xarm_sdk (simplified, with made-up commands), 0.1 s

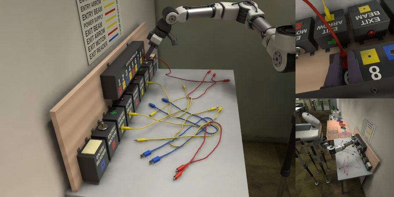R 839 -186 211, 53 0 -85, 0 100 0, 11. Base. Camera 515 1052 643, 24 -85 -47, -97 -23 -8
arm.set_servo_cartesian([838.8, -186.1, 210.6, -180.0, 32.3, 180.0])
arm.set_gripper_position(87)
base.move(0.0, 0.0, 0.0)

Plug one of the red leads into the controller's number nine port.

arm.set_servo_cartesian([854.0, -185.2, 208.4, -180.0, 34.4, 180.5])
arm.set_gripper_position(0)
base.move(0.2, 0.0, 0.0)
